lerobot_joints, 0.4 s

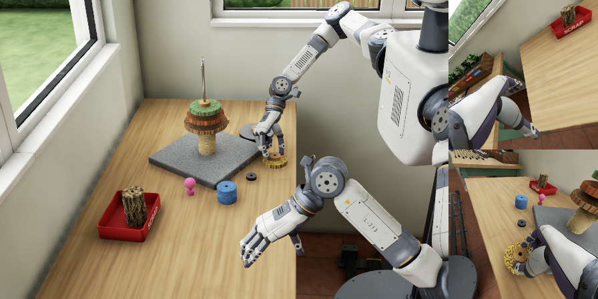R joints 74 87 -110 115 123 -25 -26, 379 -292 31, -22 42 -88, 88 47 0, 23, tips 15 20 125, 15 73 125, 6 43 74, -10 40 66, -21 39 60. L joints 19 46 -3 126 42 -96 27, 492 320 161, 0 0 -100, -100 0 0, 96, tips 15 12 123, 21 -106 124, 4 -106 125, -13 -107 122, -28 -104 102. Torso joints 606. Base. Camera 658 1204 958, -7 -86 -51, -99 10 -3
{"right_j1.pos": 74.1, "right_j2.pos": 87.4, "right_j3.pos": -110.1, "right_j4.pos": 115.1, "right_j5.pos": 123.0, "right_j6.pos": -25.0, "right_j7.pos": -26.4, "right_grip.pos": 24, "right_thumb_x.pos": 15.2, "right_thumb_y.pos": 20.5, "right_thumb_z.pos": 124.6, "right_index_x.pos": 14.8, "right_index_y.pos": 72.9, "right_index_z.pos": 125.4, "right_middle_x.pos": 6.2, "right_middle_y.pos": 43.3, "right_middle_z.pos": 73.9, "right_ring_x.pos": -9.8, "right_ring_y.pos": 39.9, "right_ring_z.pos": 66.3, "right_little_x.pos": -21.1, "right_little_y.pos": 38.7, "right_little_z.pos": 59.7, "left_j1.pos": 18.7, "left_j2.pos": 45.6, "left_j3.pos": -3.0, "left_j4.pos": 125.7, "left_j5.pos": 41.6, "left_j6.pos": -95.9, "left_j7.pos": 26.6, "left_grip.pos": 100, "left_thumb_x.pos": 15.0, "left_thumb_y.pos": 12.0, "left_thumb_z.pos": 123.1, "left_index_x.pos": 21.1, "left_index_y.pos": -105.7, "left_index_z.pos": 124.2, "left_middle_x.pos": 4.0, "left_middle_y.pos": -106.2, "left_middle_z.pos": 125.3, "left_ring_x.pos": -12.6, "left_ring_y.pos": -106.9, "left_ring_z.pos": 121.5, "left_little_x.pos": -28.2, "left_little_y.pos": -104.4, "left_little_z.pos": 102.2, "t1.pos": 605.8, "forward.pos": 0.0, "left.pos": 0.0, "turn_left.pos": 0.0}

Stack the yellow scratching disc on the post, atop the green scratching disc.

{"right_j1.pos": 73.8, "right_j2.pos": 87.2, "right_j3.pos": -110.2, "right_j4.pos": 114.8, "right_j5.pos": 123.3, "right_j6.pos": -24.6, "right_j7.pos": -26.9, "right_grip.pos": 0, "right_thumb_x.pos": 17.4, "right_thumb_y.pos": 46.9, "right_thumb_z.pos": 117.7, "right_index_x.pos": 19.0, "right_index_y.pos": 46.8, "right_index_z.pos": 118.5, "right_middle_x.pos": 6.2, "right_middle_y.pos": 43.2, "right_middle_z.pos": 70.9, "right_ring_x.pos": -9.8, "right_ring_y.pos": 39.9, "right_ring_z.pos": 63.3, "right_little_x.pos": -20.2, "right_little_y.pos": 38.7, "right_little_z.pos": 56.6, "left_j1.pos": 18.7, "left_j2.pos": 45.6, "left_j3.pos": -3.0, "left_j4.pos": 125.7, "left_j5.pos": 41.6, "left_j6.pos": -95.9, "left_j7.pos": 26.6, "left_grip.pos": 100, "left_thumb_x.pos": 15.0, "left_thumb_y.pos": 12.0, "left_thumb_z.pos": 123.1, "left_index_x.pos": 21.1, "left_index_y.pos": -105.7, "left_index_z.pos": 124.2, "left_middle_x.pos": 4.0, "left_middle_y.pos": -106.2, "left_middle_z.pos": 125.3, "left_ring_x.pos": -12.6, "left_ring_y.pos": -106.9, "left_ring_z.pos": 121.5, "left_little_x.pos": -28.2, "left_little_y.pos": -104.4, "left_little_z.pos": 102.2, "t1.pos": 605.8, "forward.pos": 0.0, "left.pos": -0.1, "turn_left.pos": 0.0}
